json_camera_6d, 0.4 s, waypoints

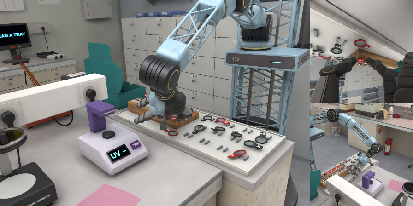R 62 50 875, 18 45 87, -97 -8 24, 27, tips 0 -26 176, 30 122 159, 0 24 178, -30 125 156. Camera 430, -5 -94 -35
{"arm": {"position": [0.062, 0.050, 0.875], "rotation": [-0.174, 0.890, -0.422, -0.968, -0.076, 0.239], "gripper": 0.027, "thumb": [0.000, -0.026, 0.176], "index": [0.030, 0.122, 0.159], "middle": [0.000, 0.024, 0.178], "ring": [-0.030, 0.125, 0.156]}}

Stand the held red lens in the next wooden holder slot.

{"arm": {"position": [0.072, 0.052, 0.878], "rotation": [-0.041, 0.891, -0.453, -0.998, -0.012, 0.066], "gripper": 0.027, "thumb": [0.000, -0.026, 0.176], "index": [0.030, 0.126, 0.156], "middle": [0.000, 0.024, 0.178], "ring": [-0.030, 0.125, 0.157]}}
